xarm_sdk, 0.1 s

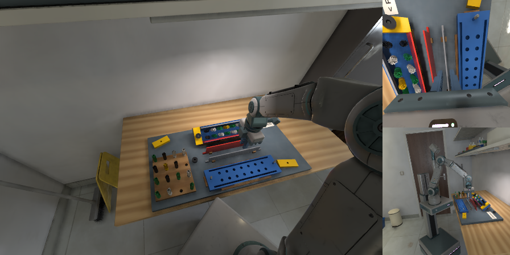R 412 246 122, 0 -1 -100, -59 -80 1, 16. Base. Head 40 50. Camera -18 200 671, 49 41 -77, 64 -77 0
arm.set_servo_cartesian([412.2, 246.1, 122.2, 179.4, -0.3, -36.4])
arm.set_gripper_position(127)
base.move(0.0, 0.0, 0.0)
head.move(40.0, 50.2)

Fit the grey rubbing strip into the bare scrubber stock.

arm.set_servo_cartesian([412.3, 247.1, 121.6, 179.9, 0.1, -36.4])
